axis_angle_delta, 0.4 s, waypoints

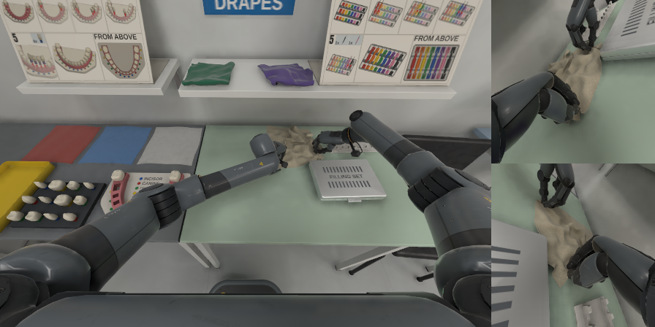R 682 -341 800, 14 4 -99, 51 85 10, 0, tips 17 43 121, 24 57 124, 6 55 123, -14 42 56. L 618 -137 800, 4 -4 -100, -81 58 -6, 0, tips 18 -46 120, 24 -56 123, 6 -55 123, -14 -43 56. Base. Head 0 52. Camera 125 0 1421, 61 0 -79, 0 -100 0

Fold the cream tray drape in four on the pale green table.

right position: -0.2 0.0 1.2; rotation: -0.03 -1.00 -0.01 2.7; thumb: 0.1 1.0 -0.4; index: -0.1 -0.7 -0.2; middle: 0.0 -0.4 -0.2; ring: 0.0 0.1 0.0
left position: 0.0 0.1 1.3; thumb: 0.1 -0.8 -0.3; index: 0.0 0.5 -0.2; middle: 0.0 0.5 -0.2; ring: 0.0 0.0 0.0
base: 0.0 0.0 0.0
